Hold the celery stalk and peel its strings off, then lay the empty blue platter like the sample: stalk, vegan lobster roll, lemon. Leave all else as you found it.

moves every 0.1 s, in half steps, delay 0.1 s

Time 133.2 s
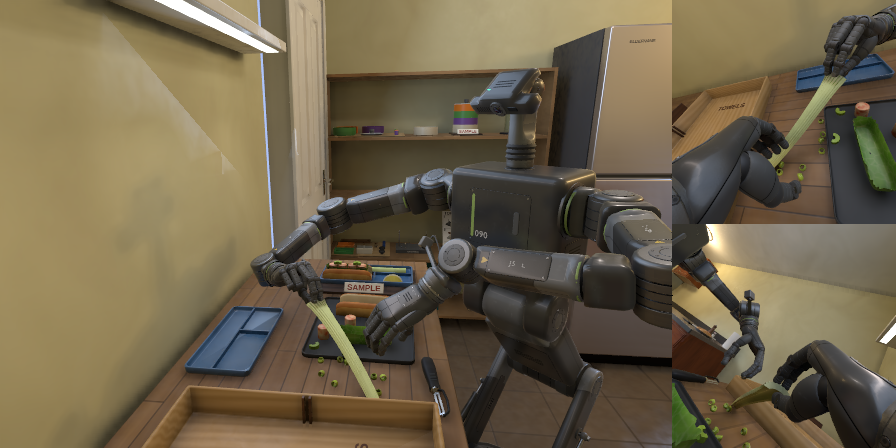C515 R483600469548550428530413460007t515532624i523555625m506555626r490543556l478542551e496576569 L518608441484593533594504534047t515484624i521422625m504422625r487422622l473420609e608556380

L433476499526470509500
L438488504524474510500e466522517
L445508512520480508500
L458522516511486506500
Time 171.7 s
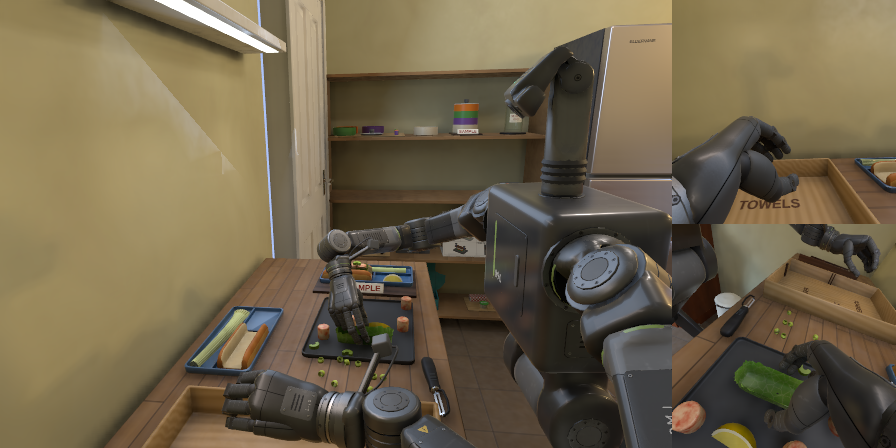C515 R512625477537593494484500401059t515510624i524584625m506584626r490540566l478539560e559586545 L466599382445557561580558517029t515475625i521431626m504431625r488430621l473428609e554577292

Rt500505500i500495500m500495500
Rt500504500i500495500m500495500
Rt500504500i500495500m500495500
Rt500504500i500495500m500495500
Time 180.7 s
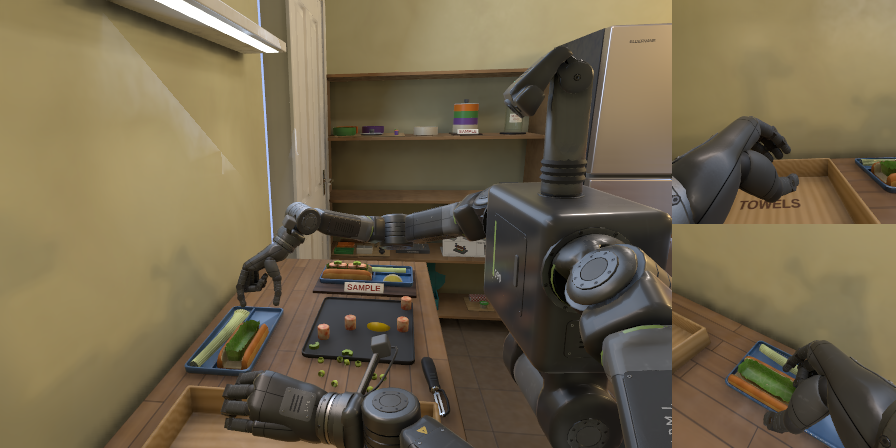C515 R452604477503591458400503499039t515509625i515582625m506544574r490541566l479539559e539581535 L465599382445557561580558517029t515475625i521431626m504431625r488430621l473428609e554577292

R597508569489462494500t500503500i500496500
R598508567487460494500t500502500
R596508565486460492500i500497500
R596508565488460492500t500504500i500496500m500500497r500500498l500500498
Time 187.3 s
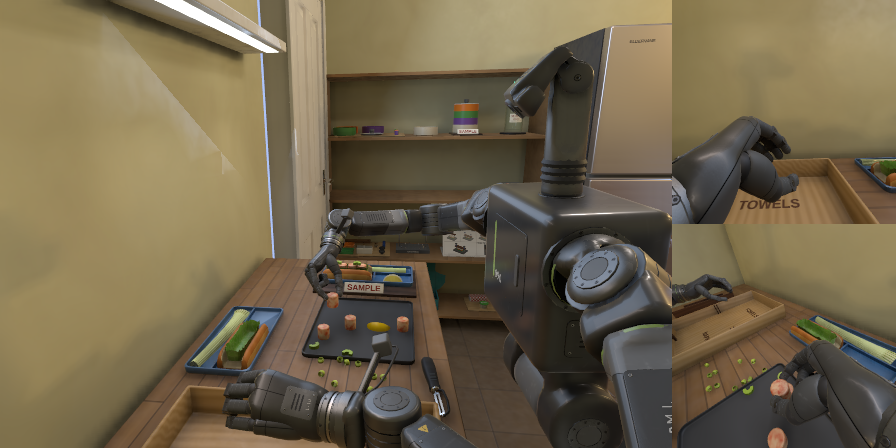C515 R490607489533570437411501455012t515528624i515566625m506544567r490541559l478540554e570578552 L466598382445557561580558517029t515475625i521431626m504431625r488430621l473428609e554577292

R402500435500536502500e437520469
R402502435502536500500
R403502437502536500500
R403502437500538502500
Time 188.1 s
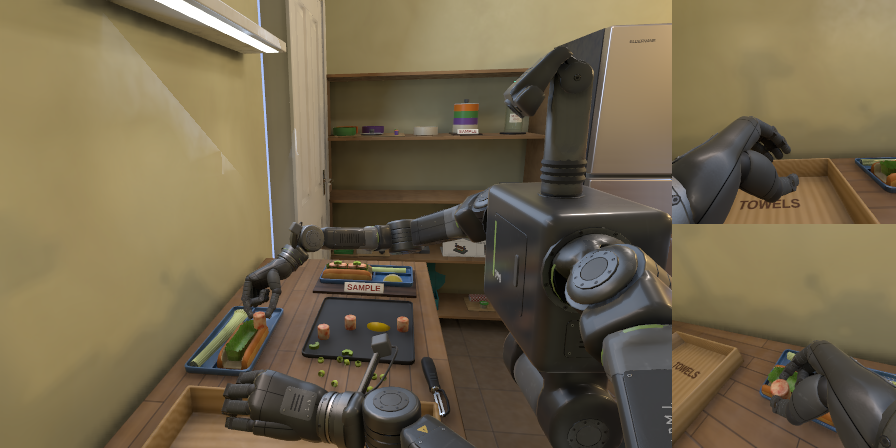C515 R450606464500570429400501501012t515528624i515566625m506544567r490541559l478540554e543585536 L465599382445557561580558517029t515475625i521431626m504431625r488430621l473428609e554577292

R463502476500516502500
R484502491500508502500
hold
hold
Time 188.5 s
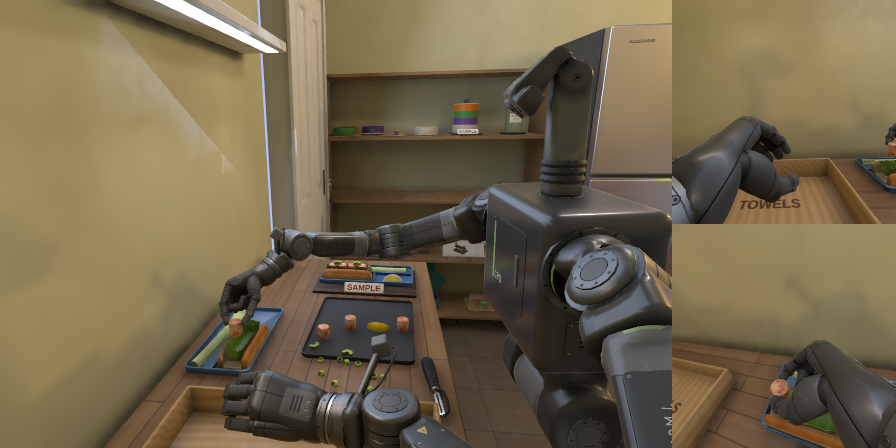C515 R440607458491570429401500513012t515528624i515566625m506544567r490541559l478540554e536587529 L465599382445557561580558517029t515475625i521431626m504431625r488430621l473428609e554577292

hold
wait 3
R505498503
hold
hold
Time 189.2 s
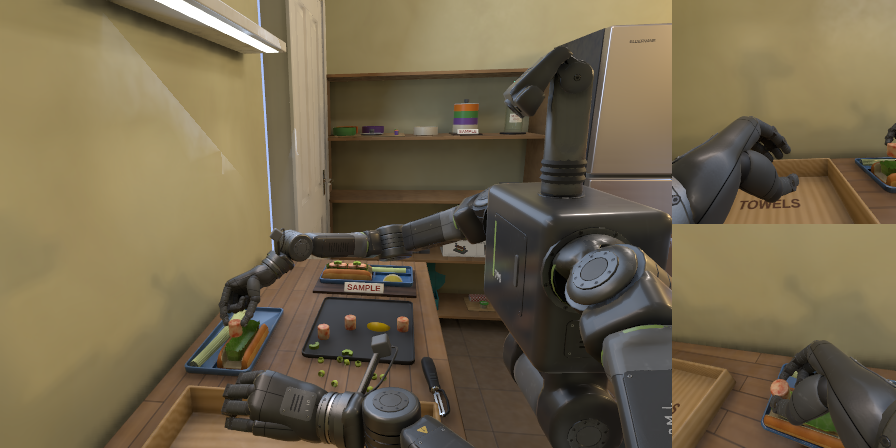C515 R440607459491570429401500513012t515528624i515566625m506544567r490541559l478540554e536587530 L465599382445557561580558517029t515475625i521431626m504431625r488430621l473428609e554577292

hold
R500510500
R500524498
R499538496500502500500
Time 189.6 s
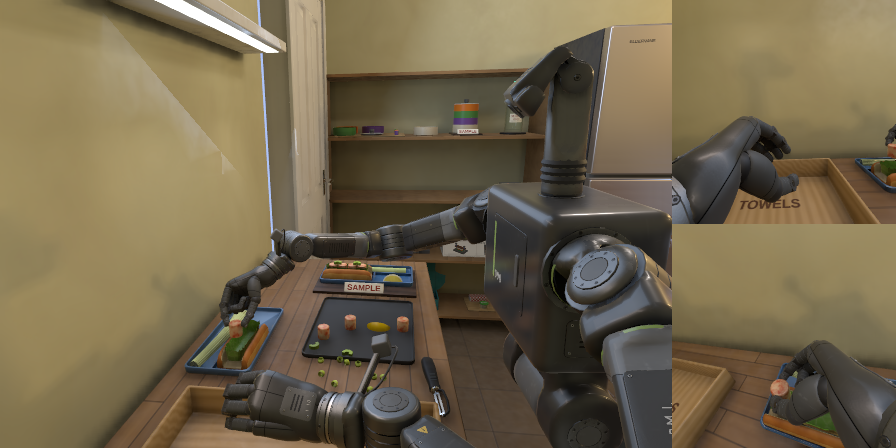C515 R440608459491570429401500513012t515528624i515566625m506544567r490541559l478540554e536587530 L465599382445557561580558517029t515475625i521431626m504431625r488430621l473428609e554577292

R499544496
R499540496
R502532498
R502516500
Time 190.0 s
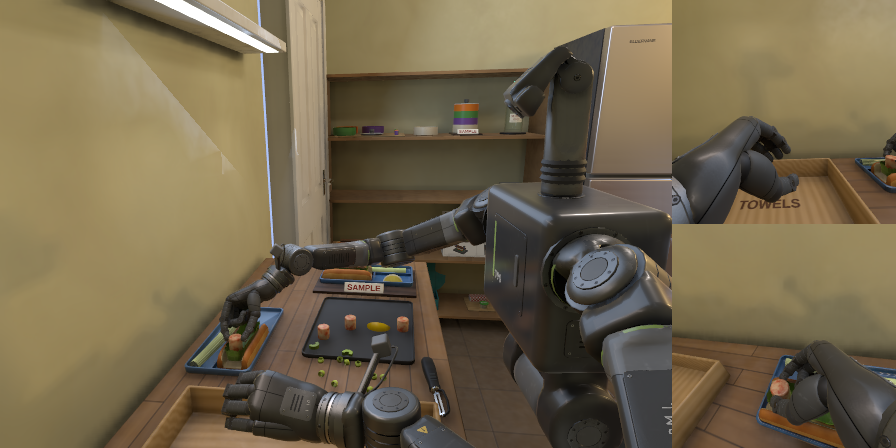C515 R440617458490570429401500514012t515528624i515566625m506544567r490541559l478540554e537591528 L465599382445557561580558517029t515475625i521431626m504431625r488430621l473428609e554577292

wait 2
R502498502
hold
Rt500503499i500497499
R502494500t501500500i500499500
Rt500499500i500501500
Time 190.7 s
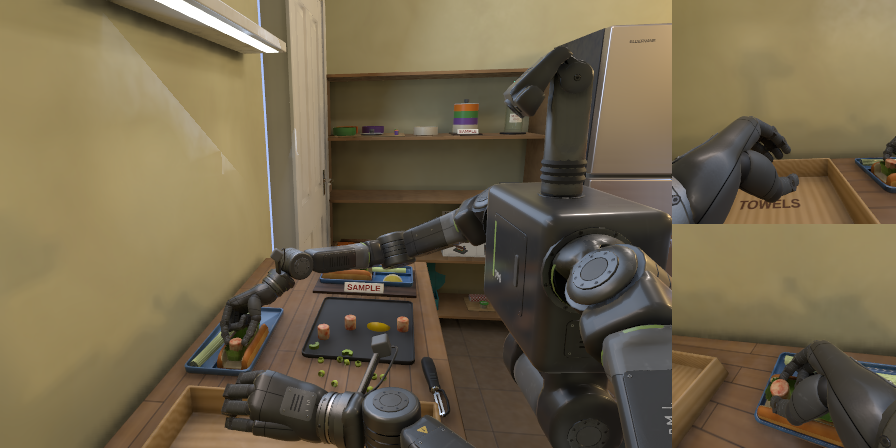C515 R440618458490570429401500514013t515527624i515566625m506544567r490541559l478540554e537592527 L465599382445557561580558517029t515475625i521431626m504431625r488430621l473428609e554577292

R500492502t500498500i500502500
R500488502t500498500i500502500
R502476502t500497500i500503500
R511460504500498500500t500495500i500505500m500500502r500500502l500500502
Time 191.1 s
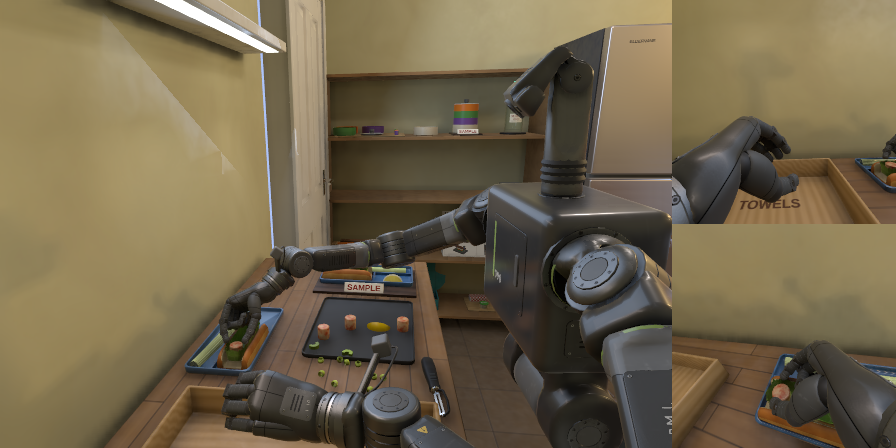C515 R440616458490570429401500514017t515525624i515569625m506544567r490541559l478540554e537591528 L465599382445557561580558517029t515475625i521431626m504431625r488430621l473428609e554577292

R523444512502494500500m500500505l500500503e505470526
R548448526500486500500m500500506l500500503
R575470541500476500500r500500502
R595494551500472500500m500500502l500500502
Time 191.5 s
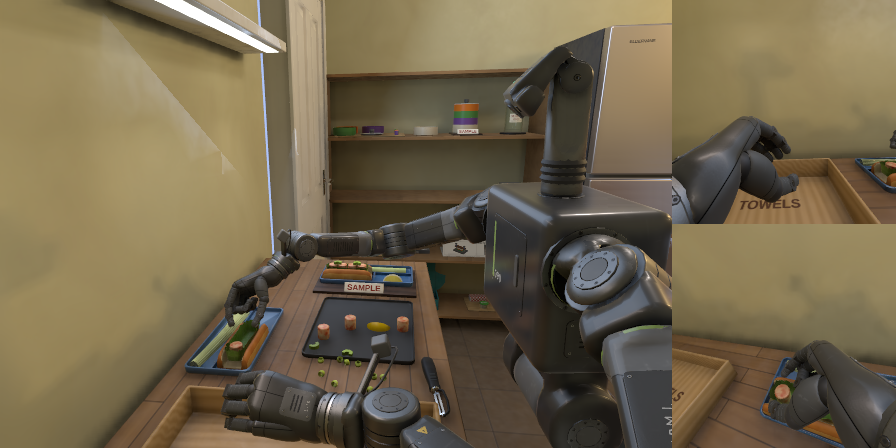C515 R448607462496570429400500505023t515521624i515573625m506544573r490541561l478540557e542586535 L465599382445557561580558517029t515475625i521431626m504431625r488430621l473428609e554577292

R604502556500468500500m500500501r500500502
R606504555500468500500m500500501r500500502
R606504555500468500500r500500502
R604504554500468500500r500500502l501499501
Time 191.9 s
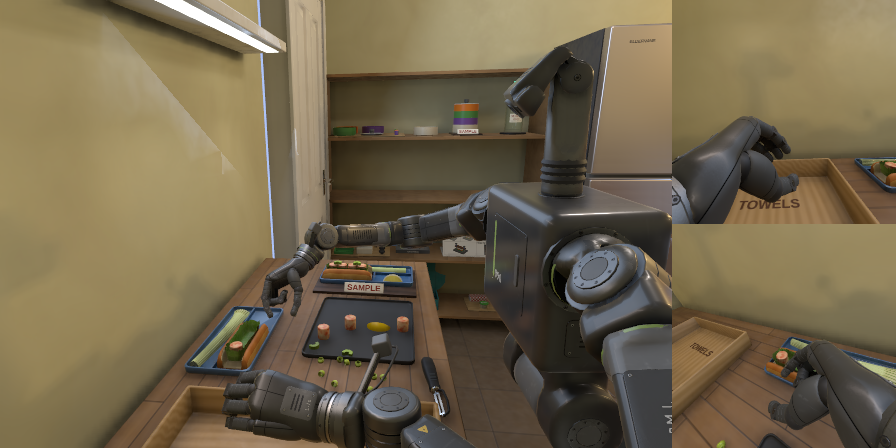C515 R467608471509571430401500487023t515521624i515573625m506543574r490541564l478540558e554583544 L466599382445557561580558517029t515475625i521431626m504431625r488430621l473428609e554577292

R602504554500468498500r500500502
R604504554500468498500
R604504554500468500500l500500501
R603504552500468500500
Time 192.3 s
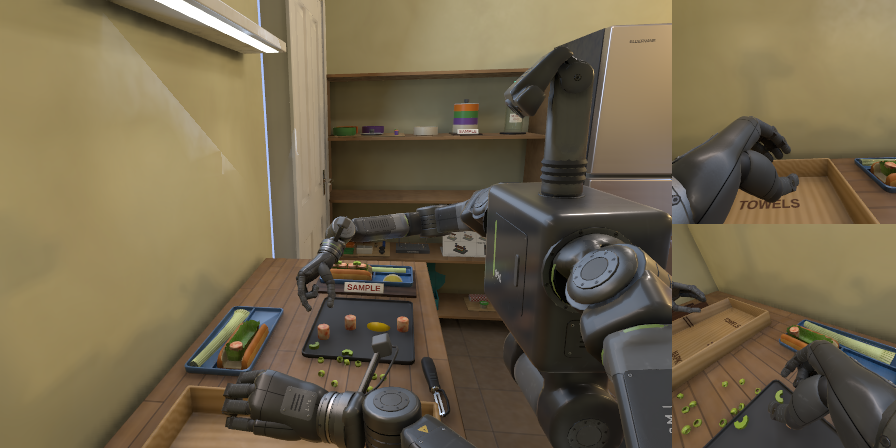C515 R490609483525571434406500465023t515521624i515573625m506543574r490541566l479539559e573576553 L466599382445557561580558517029t515475625i521431626m504431625r488430621l473428609e554577292

R602504554500468498500
R601506552500468498500
R604506554500468500500
R599504550500468500500
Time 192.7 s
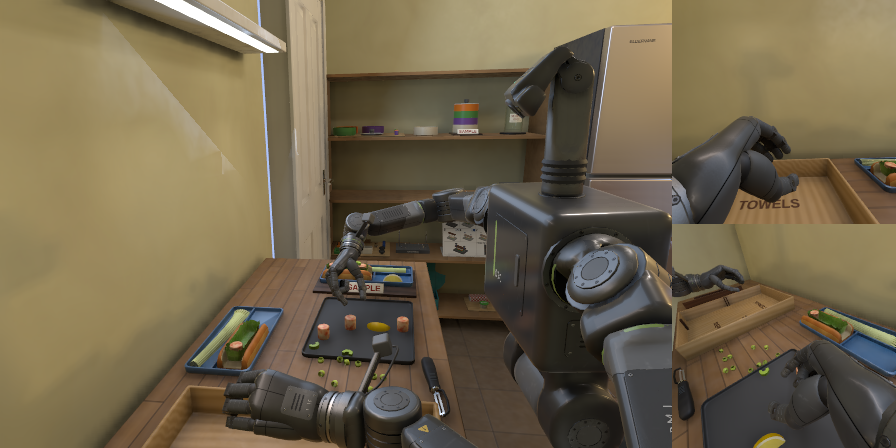C515 R511610493538571441416500446023t515521624i515573625m506543574r490541566l478539560e585563558 L466598382445557561580558517029t515475625i521431626m504431625r488430621l473428609e554577292

R592504548500470498500
R574504537500476498500
R552502527500484500500
R529500515500490500500
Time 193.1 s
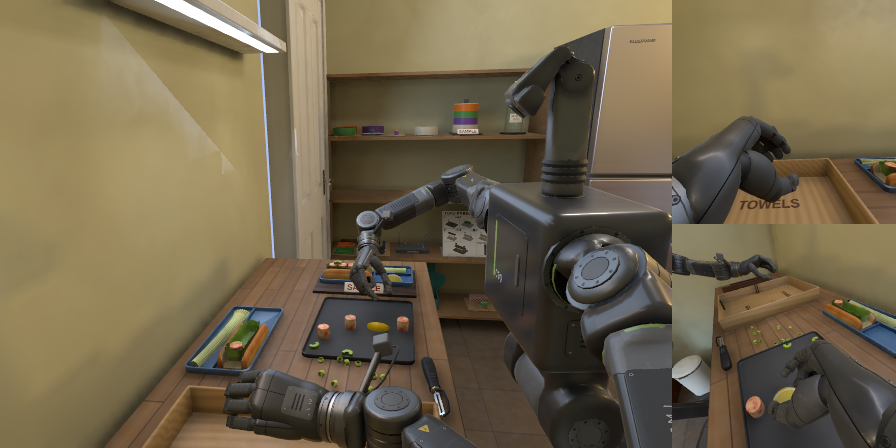C515 R527611501547571448426500433023t515521624i515573625m506543574r490541566l478539560e590548558 L466598382445557561580558517029t515475625i521431626m504431625r488430621l473428609e554577292

hold
hold
hold
hold
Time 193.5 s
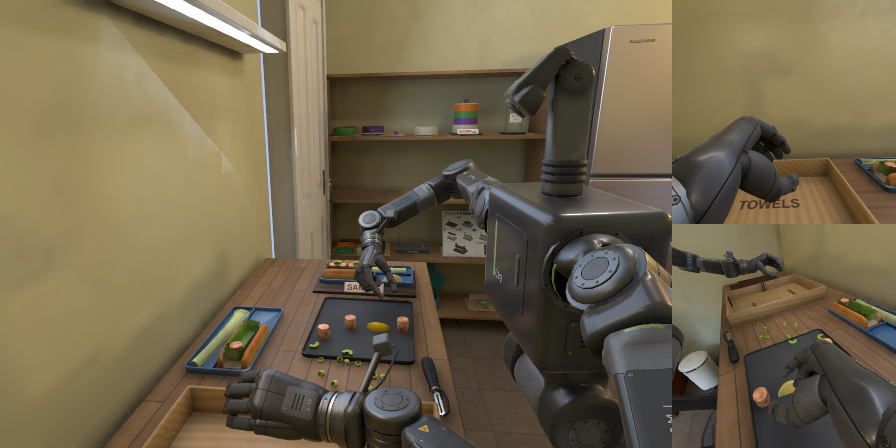C515 R528611502548571449427500432023t515521624i515573625m506543574r490541566l478539560e590547558 L466598382445557561580558517029t515475625i521431626m504431625r488430621l473428609e554577292

hold
hold
R497498496
hold
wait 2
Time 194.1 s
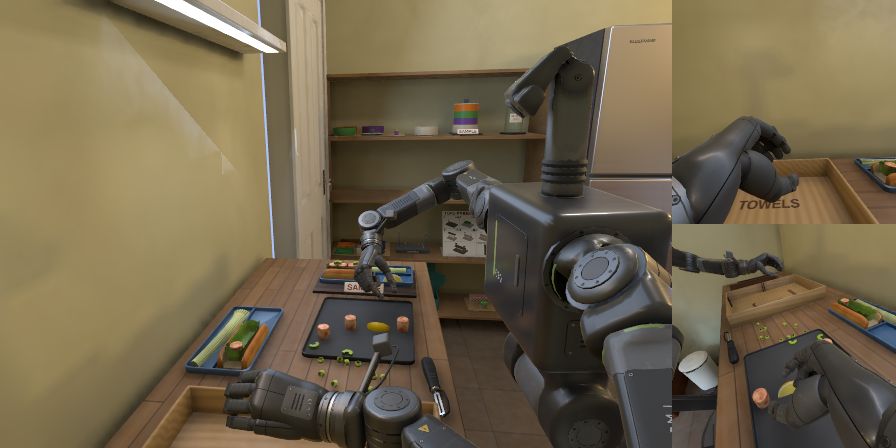C515 R528611502548571449427500432023t515521624i515573625m506543574r490541566l478539560e590548558 L466598382445557561580558517029t515475625i521431626m504431625r488430621l473428609e554577292

R506506491t500497500i500503500
R515514481t500496500i500504500
R530526466
R538536456
R537544458
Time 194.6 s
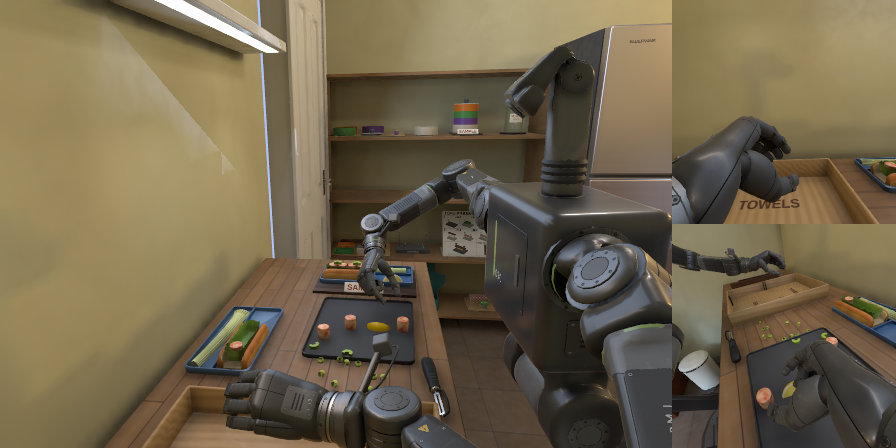C515 R532615497548571449427500431028t515517624i515577625m506544574r490541566l478539560e590546558 L466598382445557561580558517029t515475625i521431626m504431625r488430621l473428609e554577292

R527546470
R513542483
R503532493
R500518498500500498500
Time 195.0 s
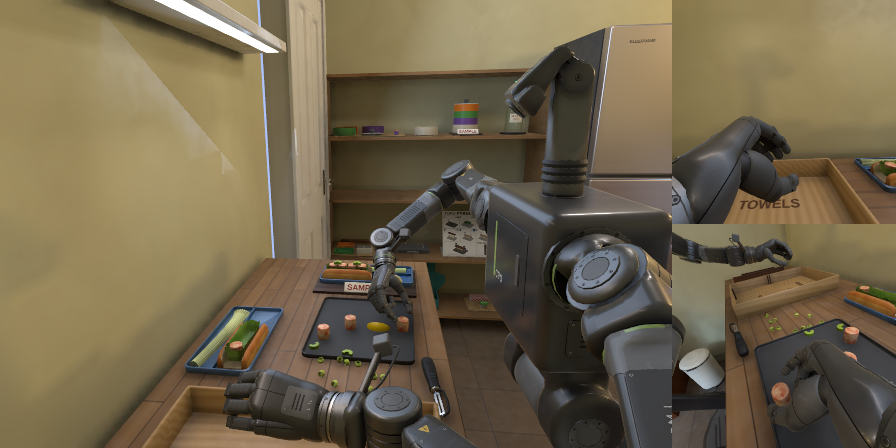C515 R537623492548571449427500431028t515517624i515577625m506544574r490541566l478539560e590550558 L466598382445557561580558517029t515475625i521431626m504431625r488430621l473428609e554577292

R500506500
hold
hold
Rt500506500i500495500
hold
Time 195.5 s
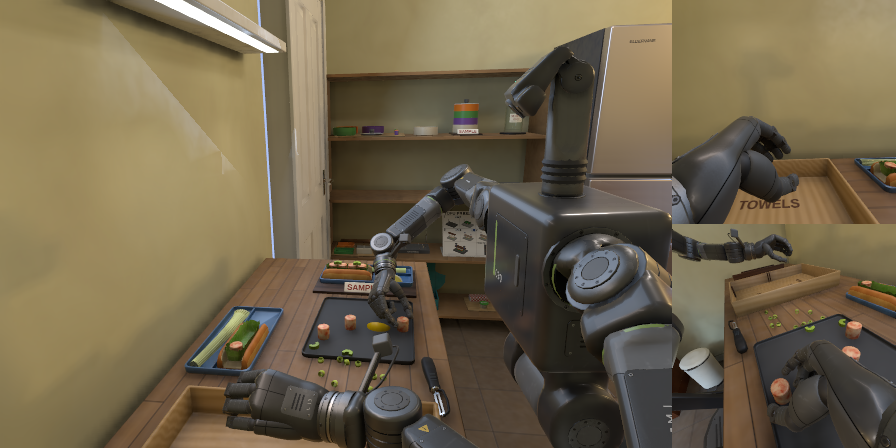C515 R537625492549570449427500431028t515517624i515577625m506544574r490541566l478539560e589551558 L466598382445557561580558517029t515475625i521431626m504431625r488430621l473428609e554577292

Rt500505500i500495500
Rt500504500i500495500
Rt500503500i500495500
Rt500504500i500495500
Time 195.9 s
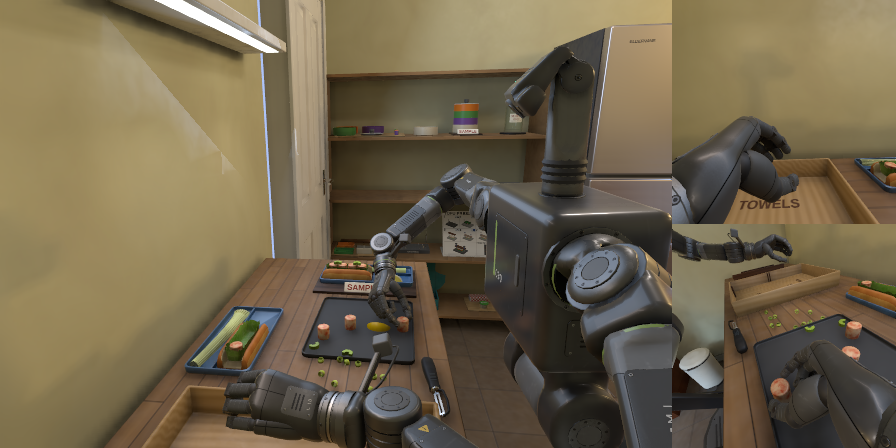C515 R537625492549571449427501431019t515523624i515571626m506544574r490541566l478539560e589551558 L466598382445557561580558517029t515475625i521431626m504431625r488430621l473428609e554577292

Rt500504500i500495500
Rt500504500i500495500
Rt500501500i500498500
Rt500505499i500494498m500500498r500500498l501500498
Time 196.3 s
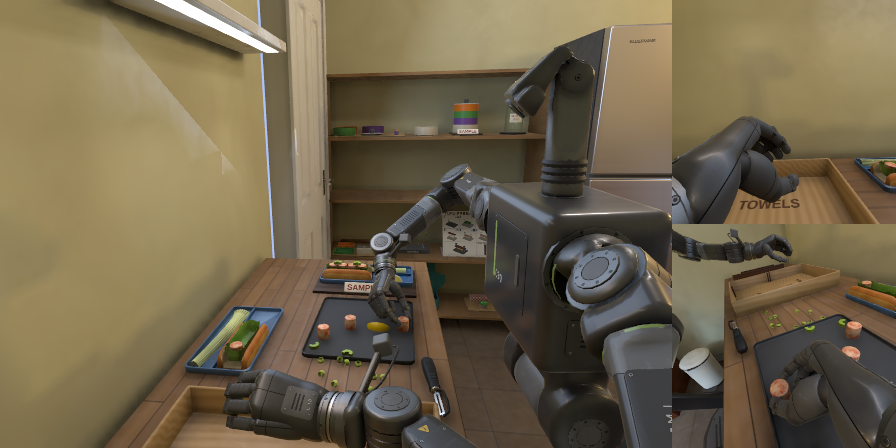C515 R537625492549571449427501431013t515526625i515566626m506544574r490541566l478539560e589551558 L466598382445557561580558517029t515475625i521431626m504431625r488430621l473428609e554577292

R500492498m500500497r500500497
R500480498t501507498i501493498m500500497r500500497l501500497
R491466498500502500500m500500497r500500497
R478456494500506500500m500500497r500500497l500500498
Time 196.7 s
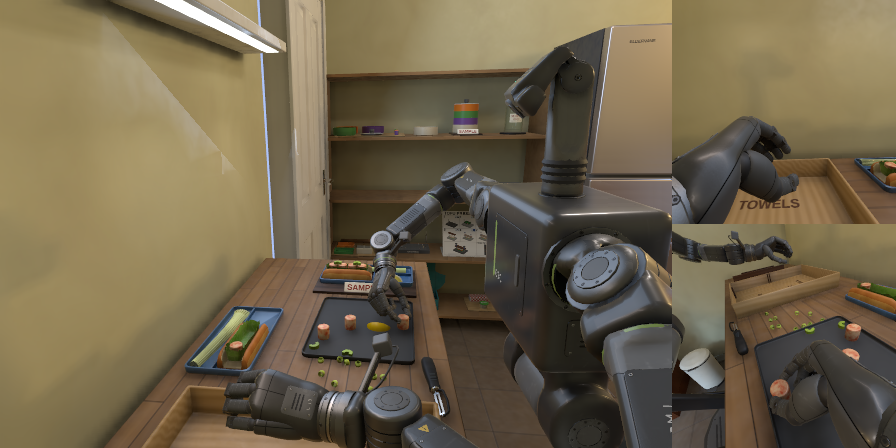C515 R537623492549571449427501432012t515527624i515565625m506544571r490541563l479540557e590550558 L466598382445557561580558517029t515475625i521431626m504431625r488430621l473428609e554577292

R453458487500512500500t500506499m500500497r500500497l500500498
R423470478498522500500
R399482472498528500500m500500498r500501498l500501498
R388486470500530500500
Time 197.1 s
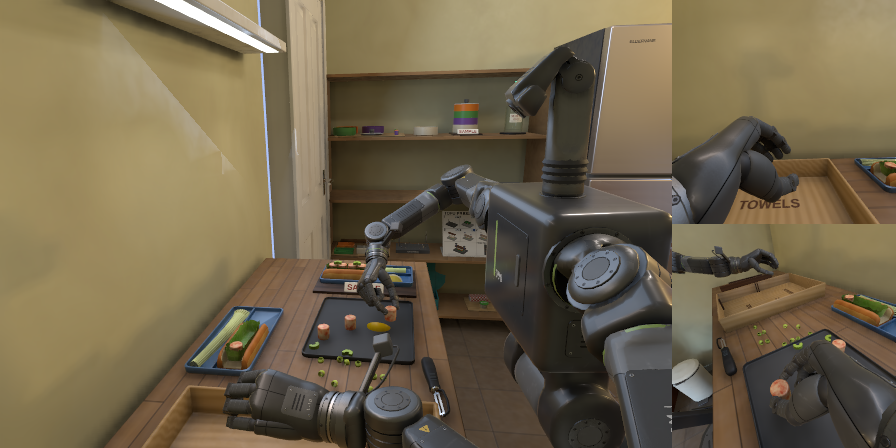C515 R526616489543570443420500439012t515527624i515565625m507544568r490540560l479540555e589551558 L466598382445557561580558517029t515475625i521431626m504431625r488430621l473428609e554577292

R386486469500530500500e455586488
R386486469500532500500e448574483
R386486469500532500500
R388486468500532500500
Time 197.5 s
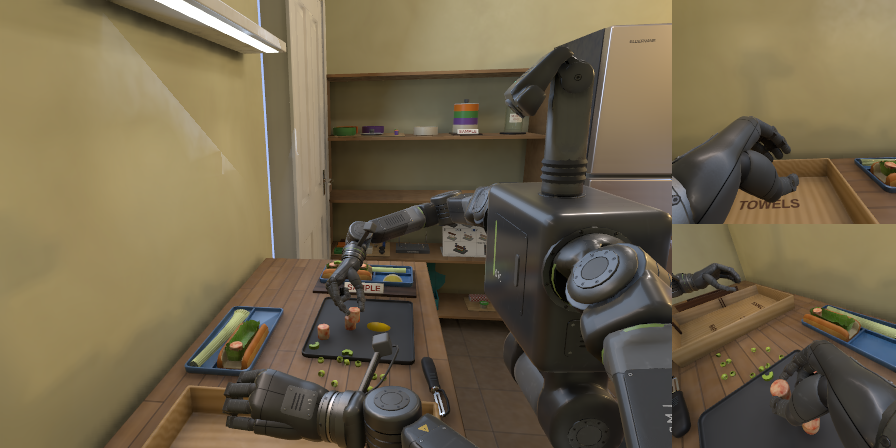C515 R500613482529570435409500459012t515527624i515565625m507544567r490541559l479541554e578572555 L466598382445557561580558517029t515475625i521431626m504431625r488430621l473428609e554577292

R388486468500532502500
R388486468500532502500
R388488468500532500500
R388486468500534500500
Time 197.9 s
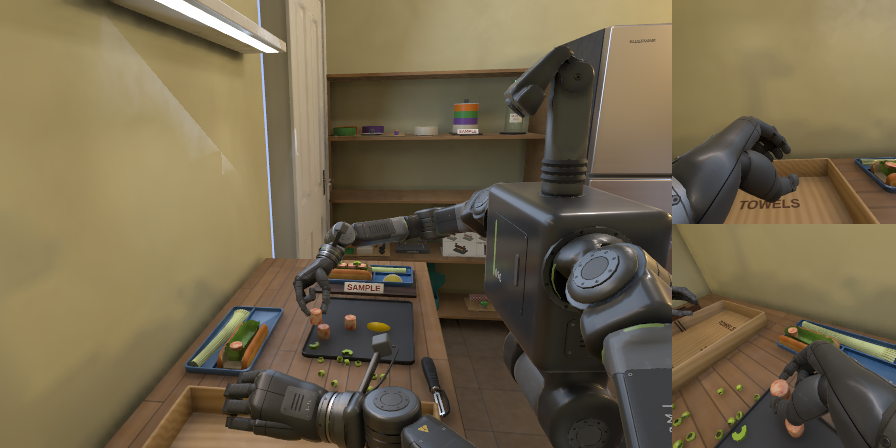C515 R477611476515570430402500479012t515527624i515565625m507544567r490541559l479541554e564581549 L466599382445557561580558517029t515475625i521431626m504431625r488430621l473428609e554577292

R390486468500532500500
R390488468502532500500
R394488469502532500500
R401488472500530502500e430504454
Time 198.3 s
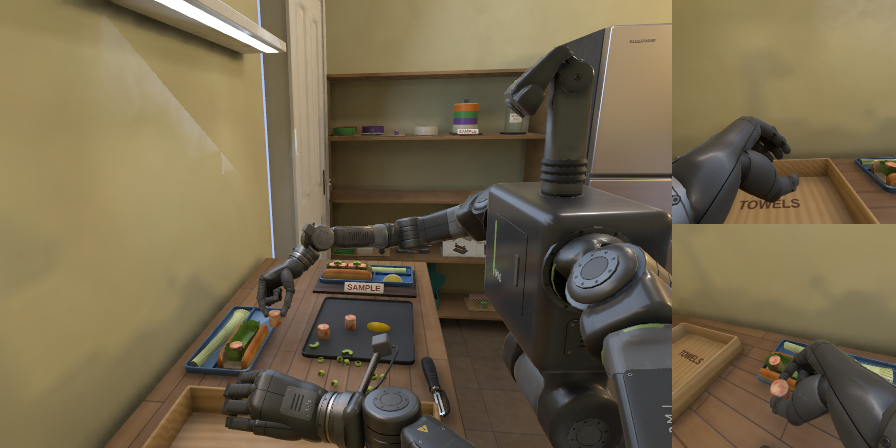C515 R457608471502570429400501498012t515527624i515565625m507544567r490541559l479541554e552584542 L466599382445557561580558517029t515475625i521431626m504431625r488430621l473428609e554577292

R421492478500524502500
R444496486500516500500
R470496493500510500500
hold
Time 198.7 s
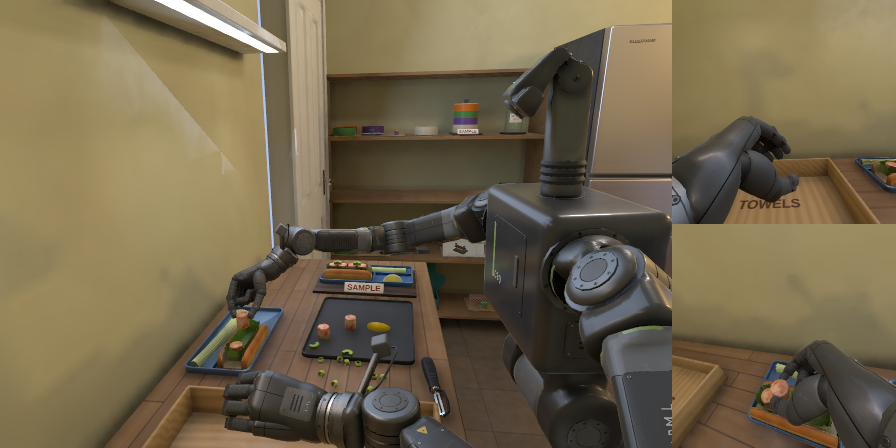C515 R441607466492570429401501512012t515527624i515565625m507544567r490541559l479541554e539585534 L465599382445557561580558517029t515475625i521431626m504431625r488430621l473428609e554577292

hold
hold
hold
hold
hold
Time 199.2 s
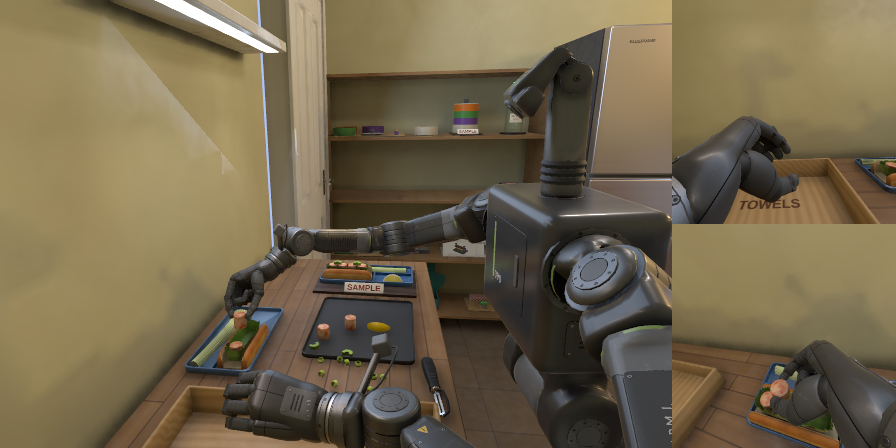C515 R441607466491570429401500513012t515527624i515565625m507544567r490541559l479541554e539585533 L465599382445557561580558517029t515475625i521431626m504431625r488430621l473428609e554577292

R505498503
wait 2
R502498500
hold
R502500500
R502508500
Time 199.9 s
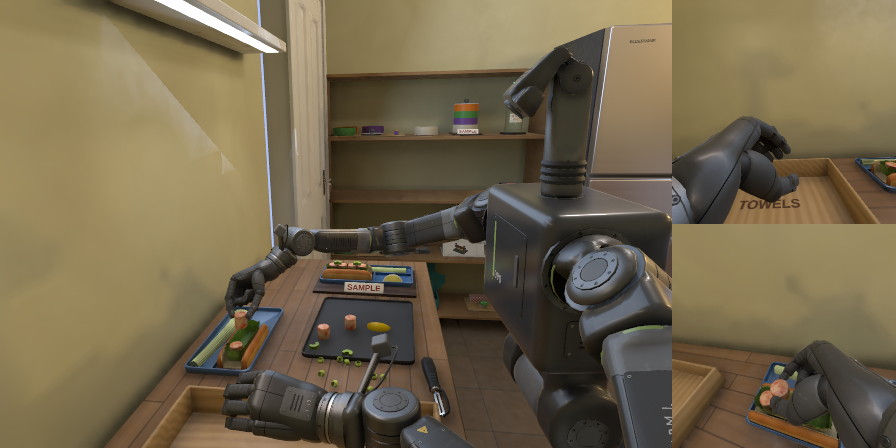C515 R441607467491570429401500513012t515527624i515565625m507544567r490541559l479541554e540585534 L465599382445557561580558517029t515475625i521431626m504431625r488430621l473428609e554577292

R500516500
R500530500
R500540500
R502542498
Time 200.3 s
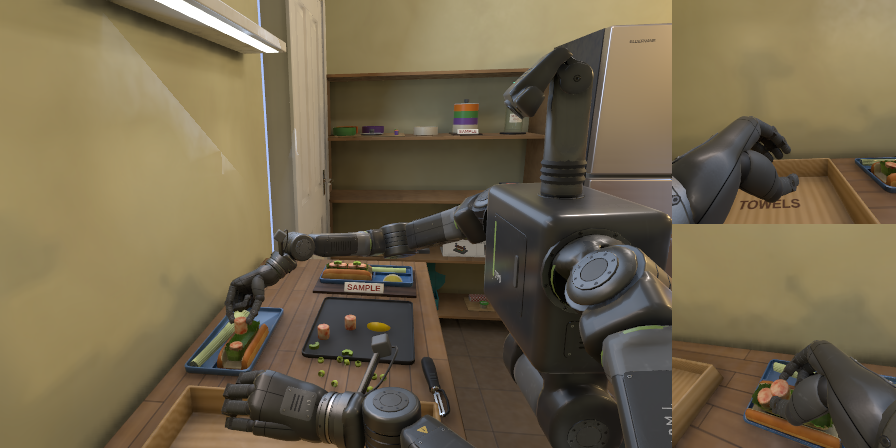C515 R441611467491570429401500513012t515527624i515565625m507544567r490541559l479541554e540587533 L465599382445557561580558517029t515475625i521431626m504431625r488430621l473428609e554577292

R500534498
R501522494
R500510490
R500502492
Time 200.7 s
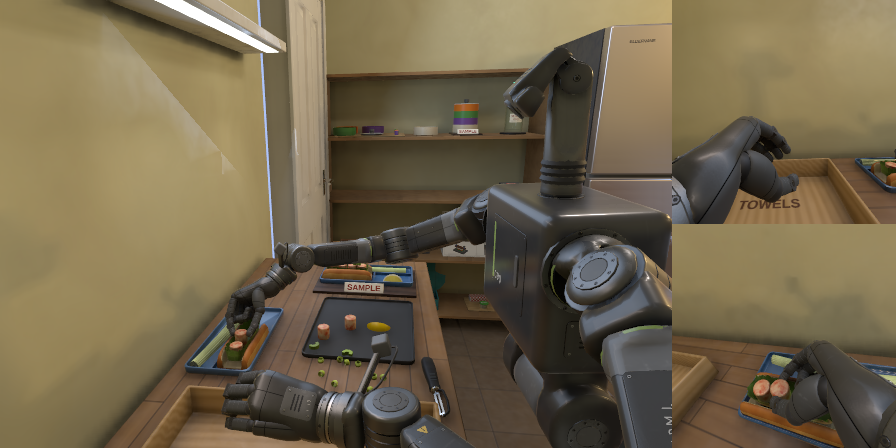C515 R441618465491570429401500513012t515527624i515565625m507544567r490541559l479541554e540590531 L465599382445557561580558517029t515475625i521431626m504431625r488430621l473428609e554577292

R502500498
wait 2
R502496502i500496499
Rt500502500i500499500
R502494502t500499500i500501500
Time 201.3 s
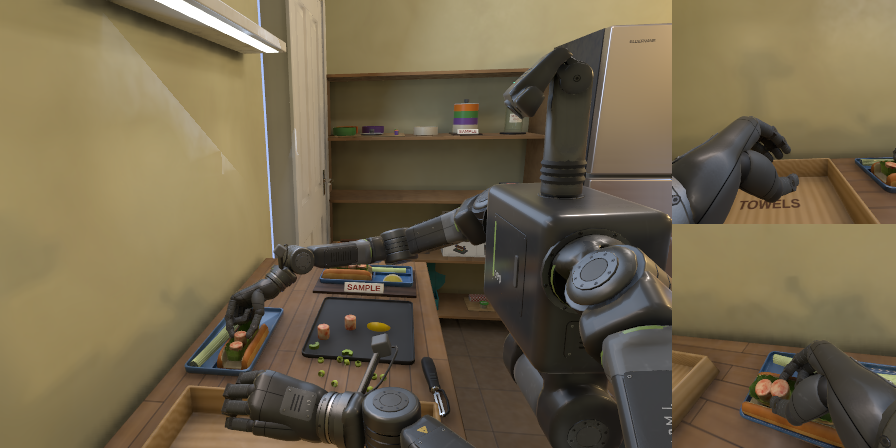C515 R441618465491570429401500513012t515527624i515565625m507544567r490541559l479541554e540590531 L465599382445557561580558517029t515475625i521431626m504431625r488430621l473428609e554577292

R500492500t500498500i500501500
R500482500t500498500i500502500
R502470502t500498500i500502500
R514452510502498502500t500495500i500505500m500500501r500500501l500500501
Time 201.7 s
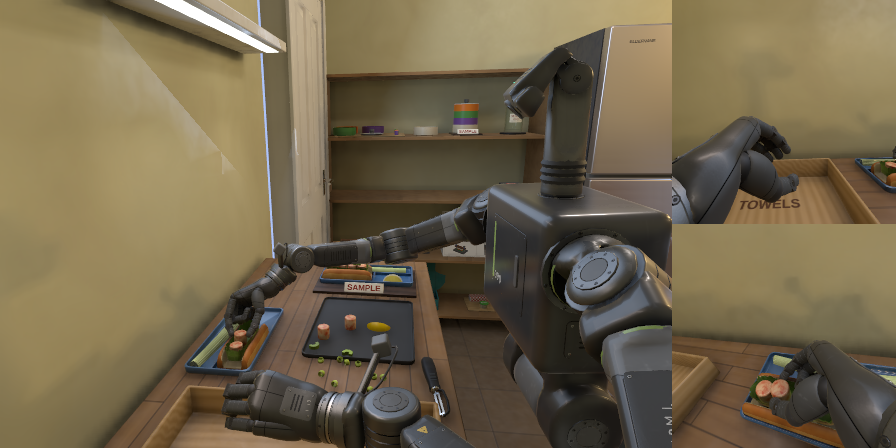C515 R441617465491570429401501513015t515525624i515567625m507544567r490541559l479541554e540590531 L465599382445557561580558517029t515475625i521431626m504431625r488430621l473428609e554577292

R528442519502494500500i500505500m500499503r500499504l500500502
R552458539500486500500m500500506r500499504l500500503
R576482557500478500500r500499504
R588500569500476500500m500500504l500500502
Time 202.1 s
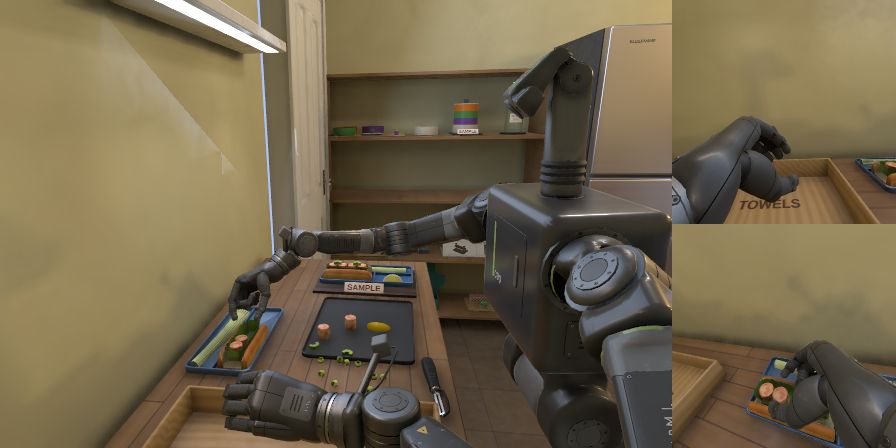C515 R446608468494571429400500509022t515521624i515573625m507543570r490540562l478540556e543586536 L465599382445557561580558517029t515475625i521431626m504431625r488430621l473428609e554577292

R591504570500474500500r500500502
R591506570500474500500r500500502l500500501e576472549
R593506570500474500500l501499502
R590504568500476500500
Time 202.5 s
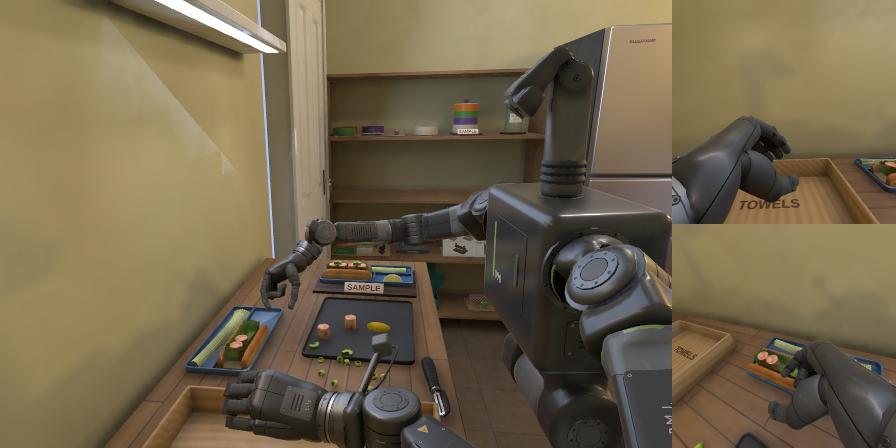C515 R466609484506571430400500491023t515520624i515573625m507543574r491540565l478540558e562580549 L466598382445557561580558517029t515475625i521431626m504431625r488430621l473428609e554577292

R590506568500474498500l500499501
R590504566500474498500
R590506566500474500500
R583506562500476500500
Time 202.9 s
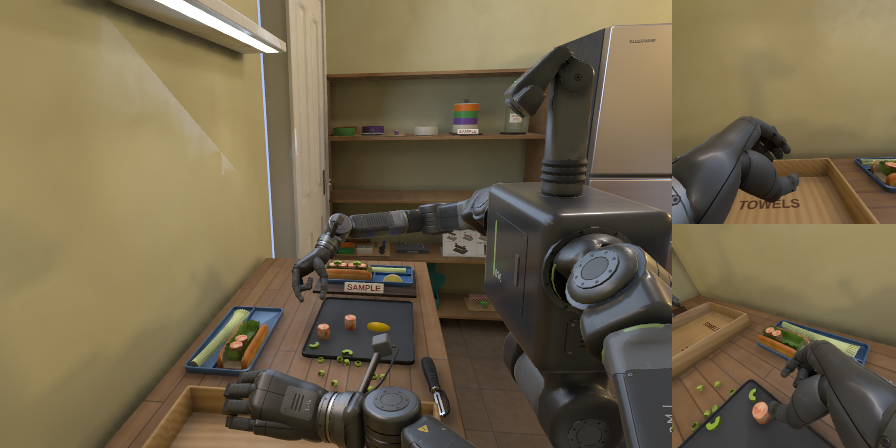C515 R484610497518571432403500474023t515520624i515573625m507543574r491540566l478539559e576573555 L466599382445557561580558517029t515475625i521431626m504431625r488430621l473428609e554577292

R574504555500480500500
R552502539500484498500
R533502526500490498500
R514500512
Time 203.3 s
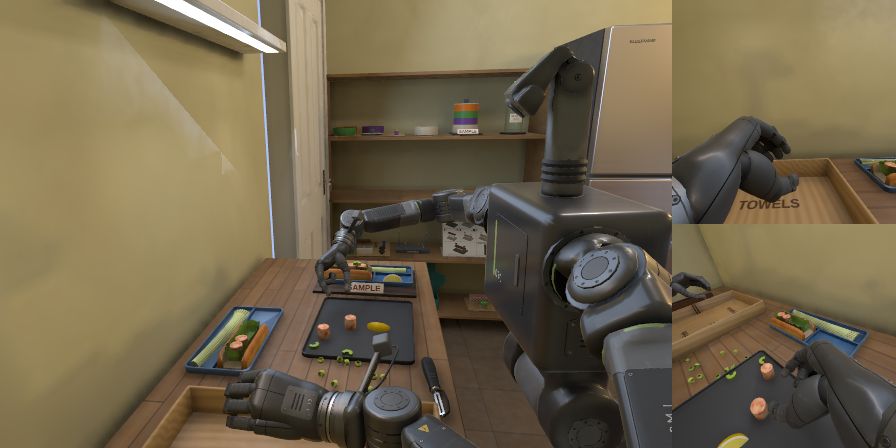C515 R498611507526571435407500462023t515520624i515573625m507543574r491540566l478539559e583566557 L466598382445557561580558517029t515475625i521431626m504431625r488430621l473428609e554577292

hold
hold
hold
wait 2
R500500498
